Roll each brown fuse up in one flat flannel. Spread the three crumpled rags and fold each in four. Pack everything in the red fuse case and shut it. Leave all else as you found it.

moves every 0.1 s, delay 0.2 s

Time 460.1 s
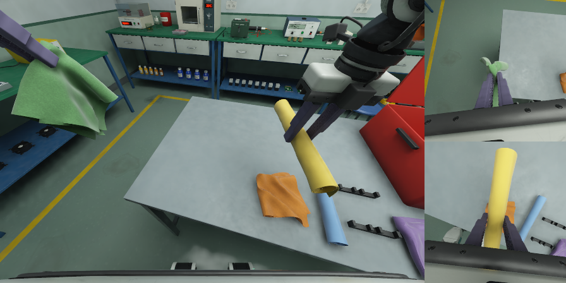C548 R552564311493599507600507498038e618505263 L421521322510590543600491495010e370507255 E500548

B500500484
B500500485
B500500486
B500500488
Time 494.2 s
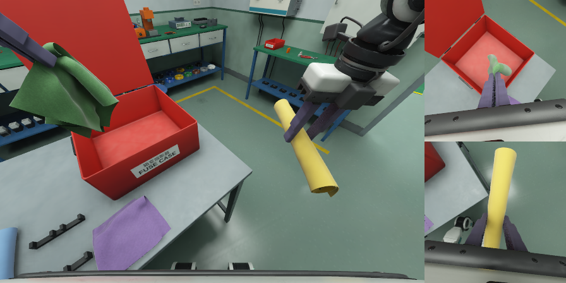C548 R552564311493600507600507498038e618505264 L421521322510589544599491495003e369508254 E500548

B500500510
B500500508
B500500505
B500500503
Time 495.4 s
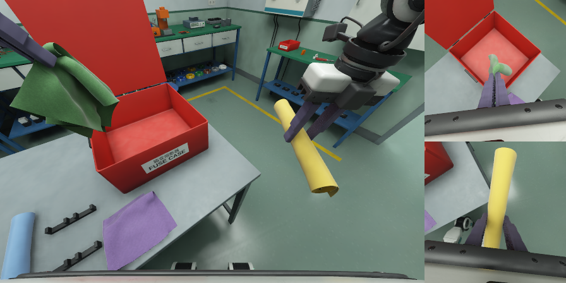C548 R552564311493599507600507498038e618505264 L421521322510589544599491495003e369507254 E500548

B500500516
B500500517
B500500516
B500500515
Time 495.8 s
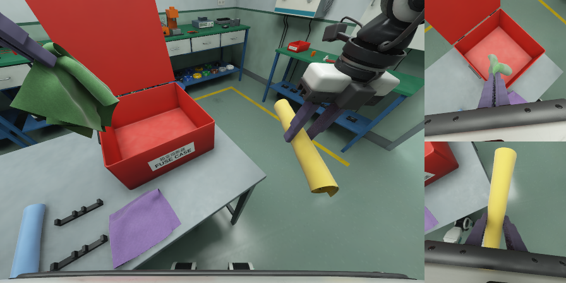C548 R552564311493599507600507498038e618505264 L421521322510589544599491495003e369507254 E500548

B500500515
B500500514
B500500512
B500500509
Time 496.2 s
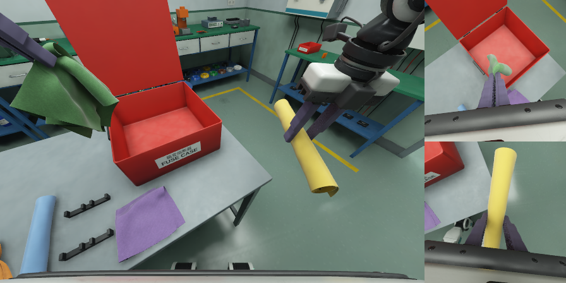C548 R552564311493600507600507498038e618505264 L421521322510589544599491495003e369508254 E500548

B500500507
B500500504
B500500502
B500500502
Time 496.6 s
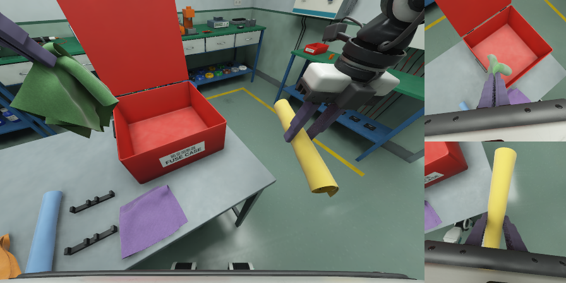C548 R552564311493600507600507498038e618505264 L421521322510589544599491495003e369508254 E500548

B500500504
B500500506
B500500509
B500500512
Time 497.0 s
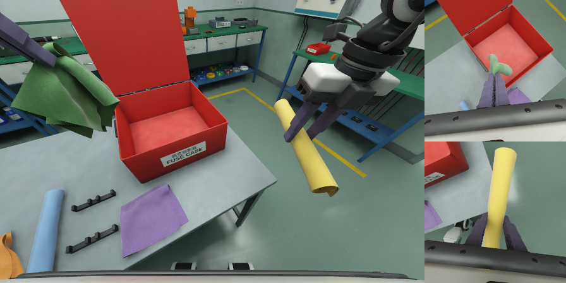C548 R552564311493599507600507498038e618505264 L421521322510589544600491495003e369507254 E500548

B500500514
B500500515
B500500516
B500500516
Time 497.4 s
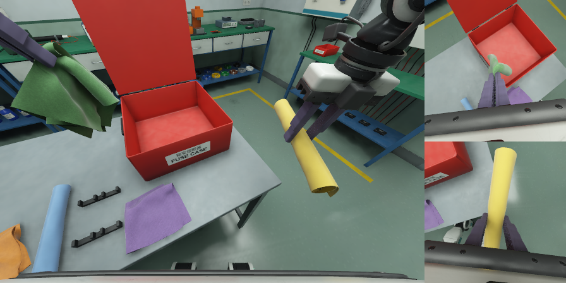C548 R552564311493599507600507498038e618505264 L421521322510589544599491495003e369507254 E500548

B500500516
B500500515
B500500514
B500500513
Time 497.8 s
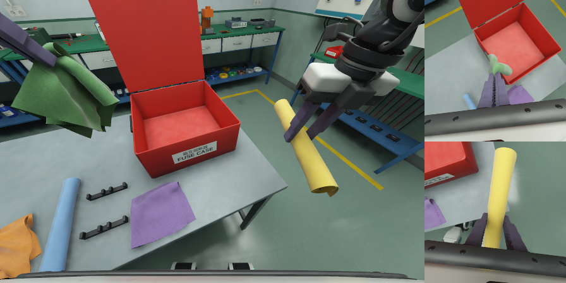C548 R552564311493600507600507498038e618505264 L421521322510589544599491495003e369508254 E500548

B500500511
B500500508
B500500505
hold
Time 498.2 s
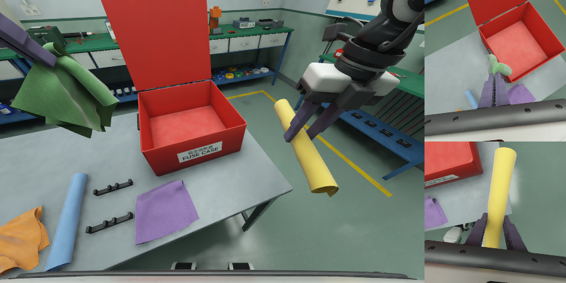C548 R552564311493600507600507498038e618505264 L421521322510589544599491495003e369508254 E500548

B507500500
B519500500
B527500500
B524500500
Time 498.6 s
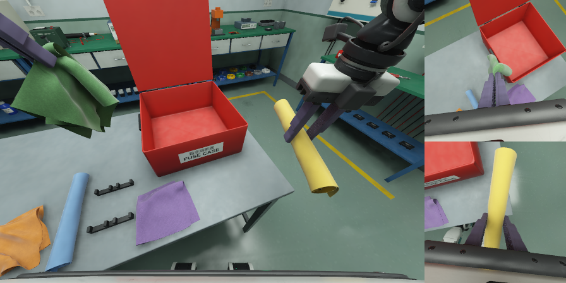C548 R552564311493599508600507499038e618505265 L421521322510589544600491495003e369508255 E500548

hold
hold
hold
hold
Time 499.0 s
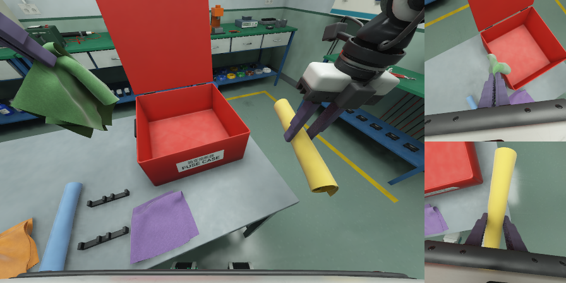C548 R552564311493600507600507498038e618505264 L421521322510589544599491495003e369507254 E500548

hold
hold
hold
hold
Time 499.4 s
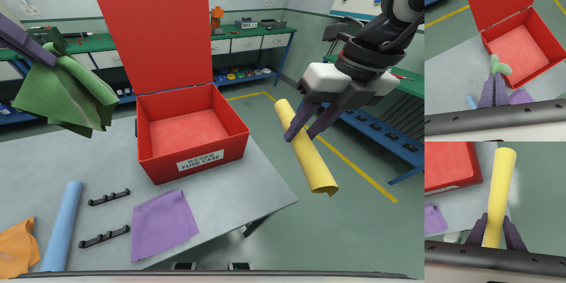C548 R552564311493599507600507498038e618505264 L421521322510589544599491495003e369507254 E500548

hold
hold
hold
hold
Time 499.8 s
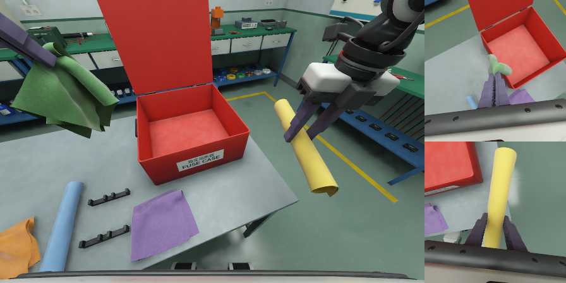C548 R552564311493599507600507498038e618505264 L421521322510589544599491495003e369507254 E500548

hold
hold
hold
hold
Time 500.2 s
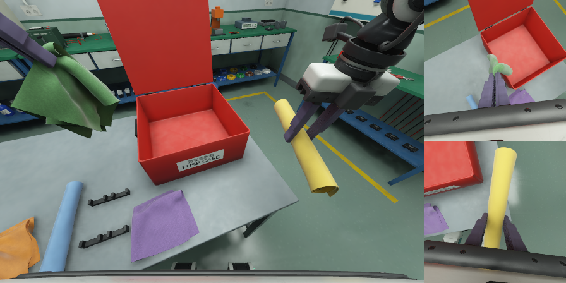C548 R552564311493599507600507498038e618505264 L421521322510589544599491495003e369507254 E500548

hold
hold
hold
hold
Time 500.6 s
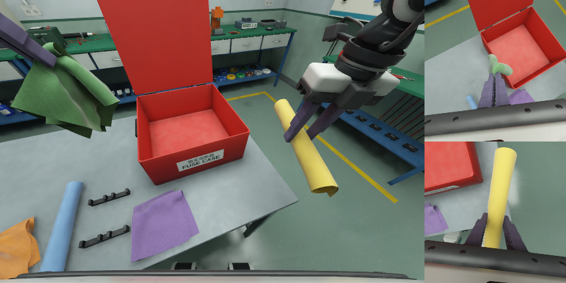C548 R552564311493599507600507498038e618505264 L421521322510589544599491495003e369507254 E500548

hold
hold
hold
hold
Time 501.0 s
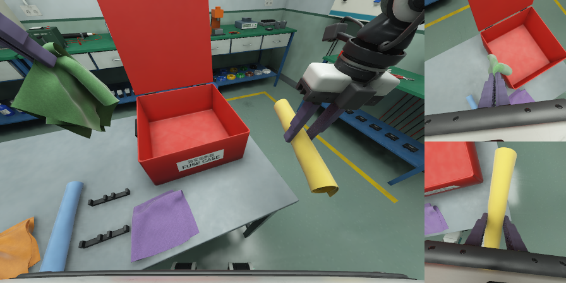C548 R552564311493599507600507498038e618505264 L421521322510589544599491495003e369507254 E500548

hold
hold
L511500509500501500500
L522500518500502500500
L530501524500503500500
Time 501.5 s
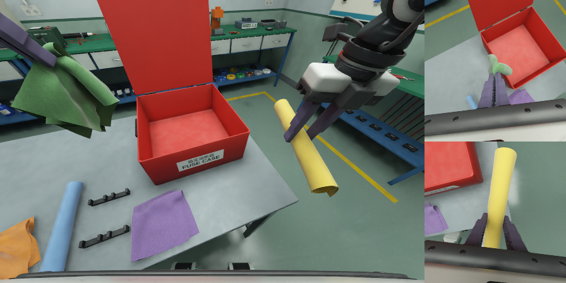C548 R552564311493599507600507498038e618505264 L423521323511589544599491494003e371507255 E500548

L534501527500504500500
L536501529500504500500
L538500531501504500500
L540500532501504500500
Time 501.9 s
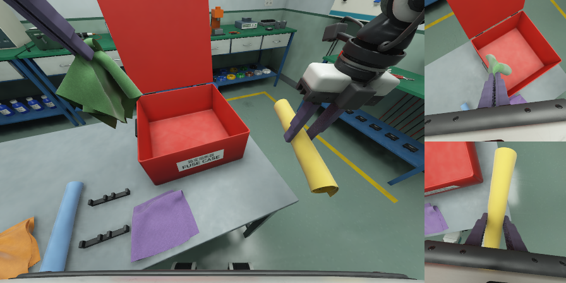C548 R552564311493599507600507498038e618505264 L437522335512590542599492489003e380502267 E500548

L540501532501504499500
L539501532501504499500e533490523
L537500531501504500500
L535499528501503500500
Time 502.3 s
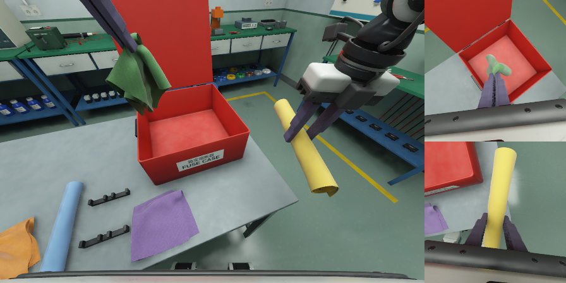C548 R552564311493600507600507498038e618505264 L455522349515590541598491483003e394497279 E500548

L532501525501502499500
L526501521501502499500
L521502518
L518504514
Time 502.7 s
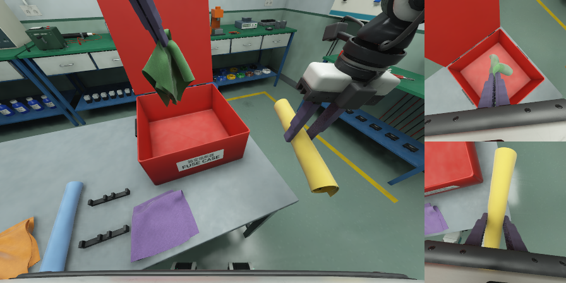C548 R552564311493599507600507498038e618505264 L469522360517590540597491479003e409495287 E500548

L515508511501500500500
L513515510
L511521509
L511527509
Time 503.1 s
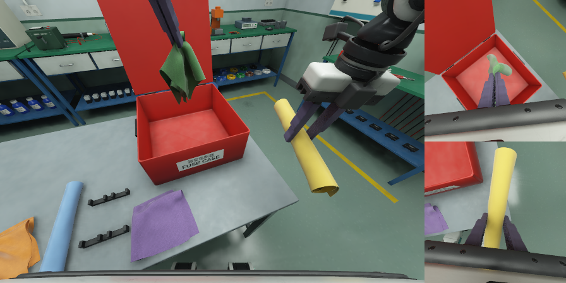C548 R552564311493599507600507498038e618505264 L476526366517590541597491478003e416497290 E500548

L511531508
L510533507
L509534506
L508534506
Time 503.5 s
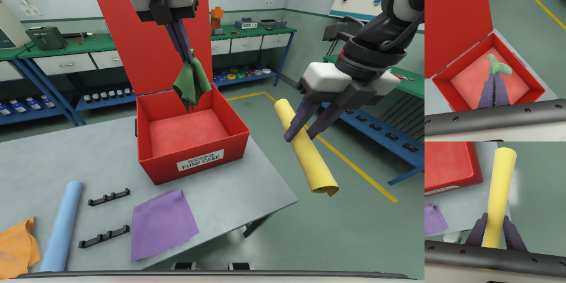C548 R552564311493599507600507498038e618505264 L481540369517590541597491479003e417502293 E500548

L507533506
L507531505
L506528504
L505523504
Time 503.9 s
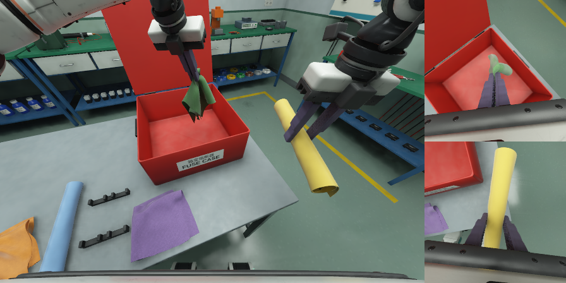C548 R552564311493599507600507498038e618505264 L484554372517590541597491478003e417509296 E500548

L505518503
L503510501
hold
hold
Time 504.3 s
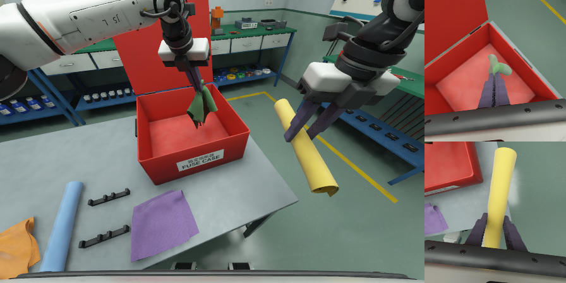C548 R552564311493599507600507498038e618505264 L486562373517590541597491478003e418513297 E500548

hold
hold
hold
L507502501
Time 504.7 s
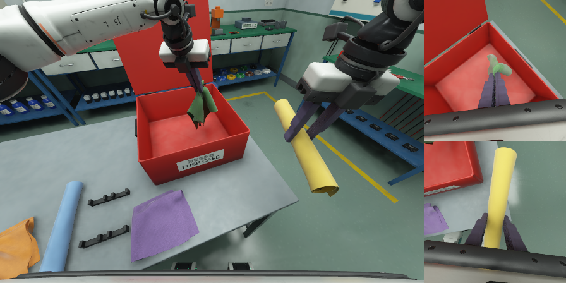C548 R552564311493599507600507498038e618505264 L486562373517590541597491478003e418513297 E500548

L515504503
L519506503
L520506503
L516506502
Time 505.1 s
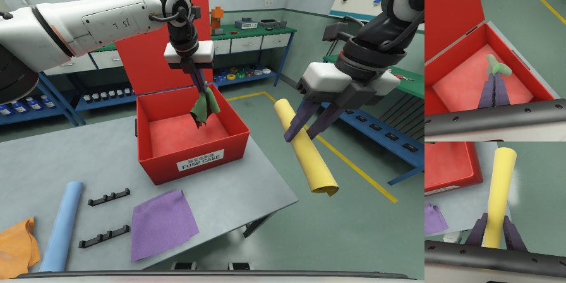C548 R552564311493599507600507498038e618505264 L491564374517590541597491479003e423514298 E500548

L511507502
L505509501
L499510501
L496511502
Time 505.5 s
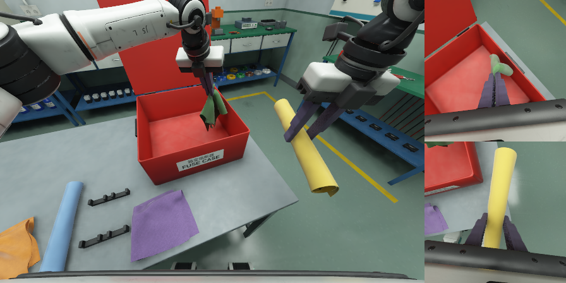C548 R552564311493599507600507498038e618505264 L497567375517590541597491479003e428515300 E500548

L495512502
L494513502
L493513503
L493513503500499499500
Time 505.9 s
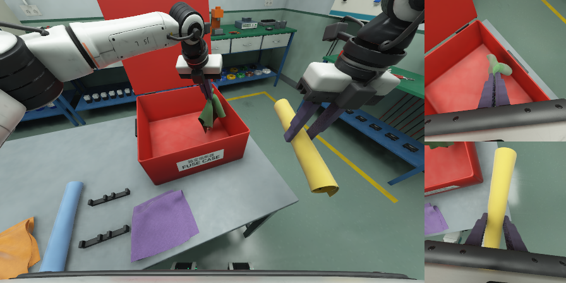C548 R552564311493599507600507498038e618505264 L495573376517590541597491478003e426518300 E500548

L492513503500497498500
L491513504500495496500
L490514505499493495500
L489514505499492495500
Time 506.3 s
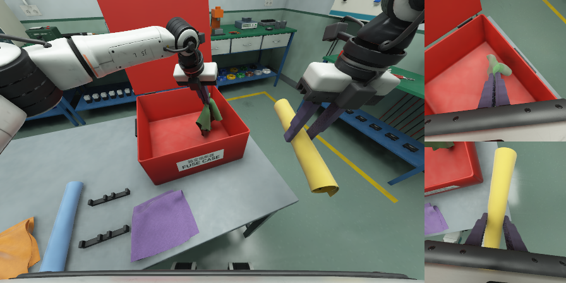C548 R552564311493599507600507498038e618505264 L491579378518589542598488483003e422521300 E500548

L488514505499493495500
L487516506500494495500
L485517508500493494500
L483519508499493494500e489509498
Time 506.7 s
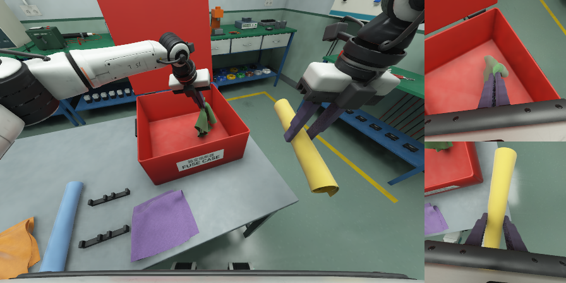C548 R552564311493599507600507498038e618505264 L486585380521588543598480493003e418526299 E500548

L483518508499494495500
L485516507500495496500
L487513505500496496500
L493507503
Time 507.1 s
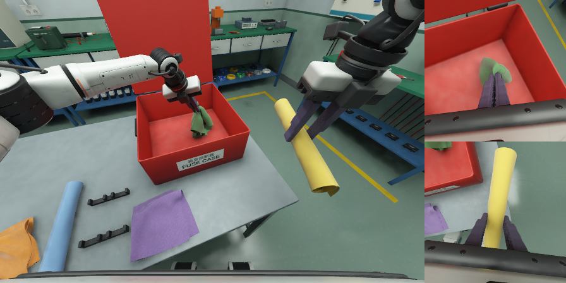C548 R552563311493599507600507498038e618505264 L479593384524587544596473503003e413530298 E500548

hold
hold
hold
hold
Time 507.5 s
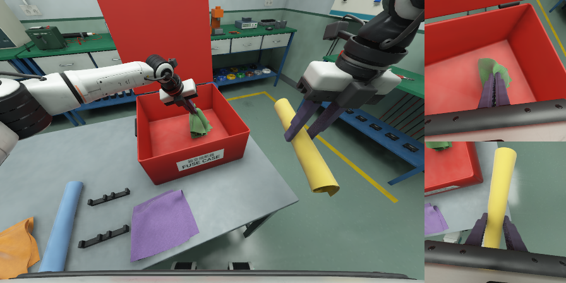C548 R552563311493599507600507498038e618505264 L477595385525586544596471504003e412531298 E500548

hold
L495505502499500498500
L489510505498499497500
L485514507497499496500
L484515507497499496500
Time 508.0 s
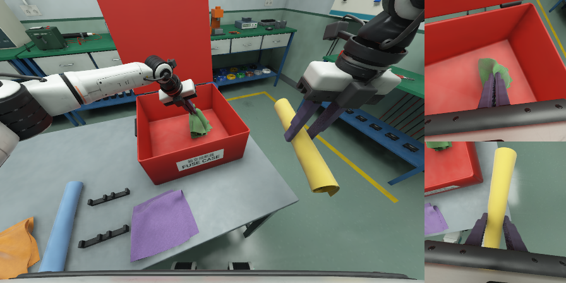C548 R552563311493599507600507498038e618505264 L475597386526586543595469505003e411533298 E500548

L485515507497499497500
L486515506498499497500
L488514506499499498500
L488513506500498498500
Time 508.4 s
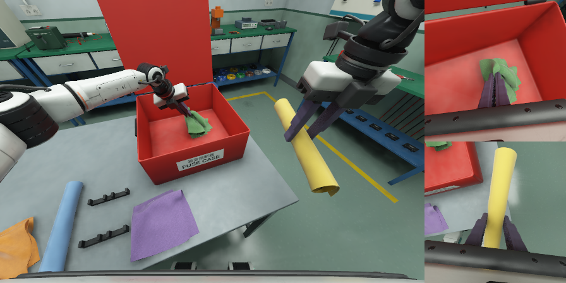C548 R552563311493599507600507498038e618505264 L468604389530587539593464508003e411538297 E500548

L490513505500498498500
L490513504500498499500
L490512504499498499500
L491512504
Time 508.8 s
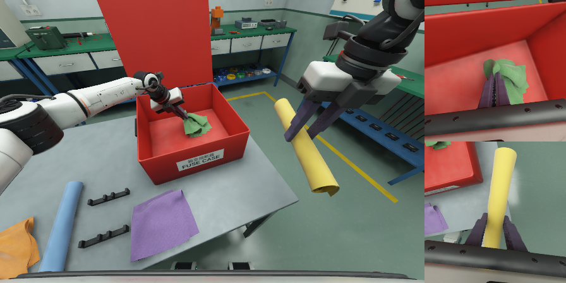C548 R552563311493599507600507498038e618505264 L463610391531586540592462510003e411542297 E500548

L493510503500499499500
L495508503
L496504502500499500500
hold
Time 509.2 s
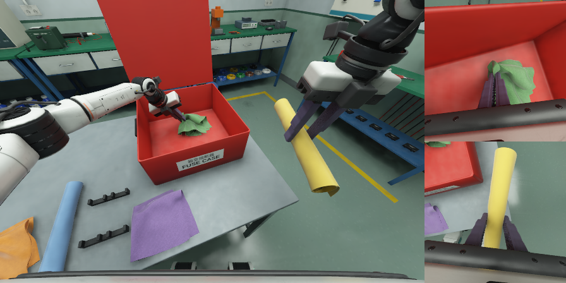C548 R552563311493599507600507498038e618505264 L460614393533586540591460512003e411544297 E500548

hold
hold
L501501500500500501510
L503499500500500501519
L504498500
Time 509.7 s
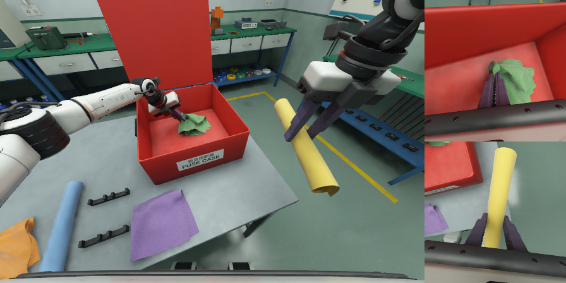C548 R552563311493599507600507498038e618505264 L460613393532586540591460512003e411544297 E500548

L505496500
L502493499499500502500
L498490497498500504500
L496487495498500506500
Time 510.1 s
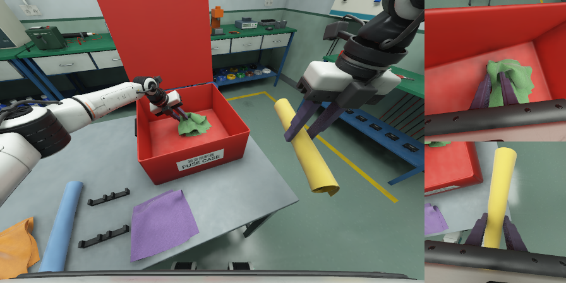C548 R552563311493599507600507498038e618505264 L462612392531587539592462512022e412543297 E500548

L495484493497500508500
L496483493496500509500
L499482493497500508503
L501483492498500506500
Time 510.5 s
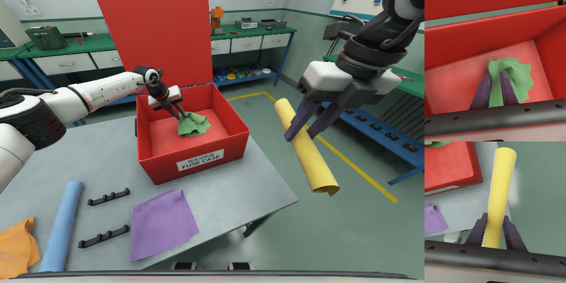C548 R552563311493599507600507498038e618505264 L460605390521591535595473514022e414537298 E500548

L503483491499499505507
L505483490499499504500
L507482488500500503510
L507483488500500503500
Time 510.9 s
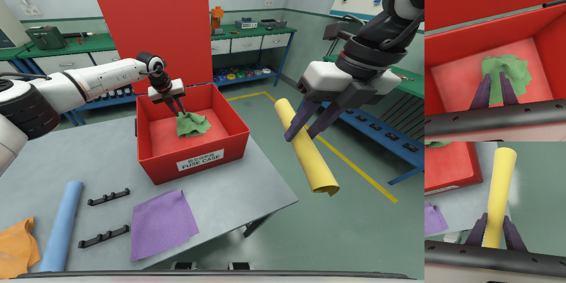C548 R552563311493599507600507498038e618505264 L461598386513593534597481515022e414531299 E500548

L507485488500500503514
L508487490500500502500
L505490492500500502500
L503494496
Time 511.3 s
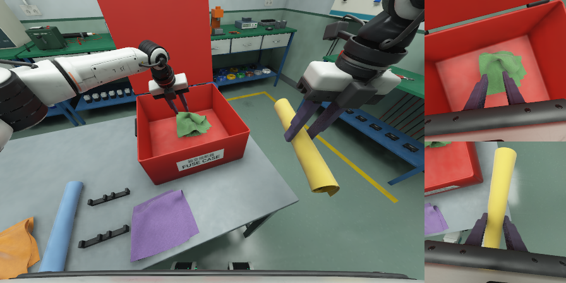C548 R552563311493599507600507498038e618505264 L465591381509593534598485515036e413526298 E500548

hold
L500500500
hold
L501501500500500500505
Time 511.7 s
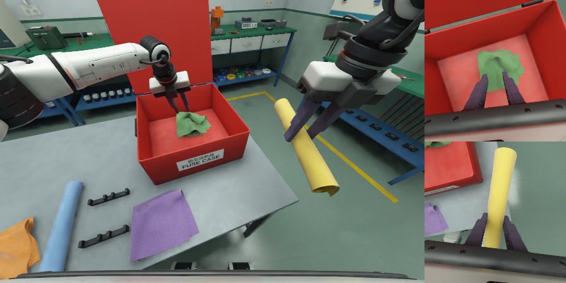C548 R552563311493599507600507498038e618505264 L465589380508593535598486515036e413525298 E500548

L508506502501499502500
L516512504501497504510
L522516505502496506500
L524518506503497506505
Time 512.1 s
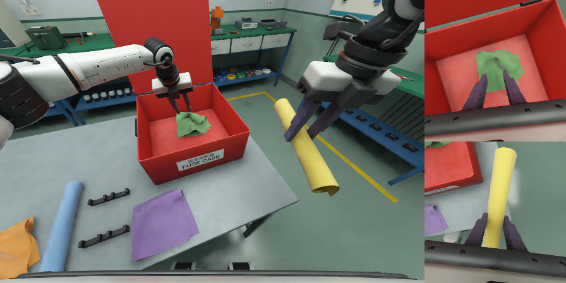C548 R552563311493599507600507498038e618505264 L469592381505593535598488517046e418526299 E500548

L524519506503497506500
L522519506503497506505
L519519505503498504500
L514517504502498502500
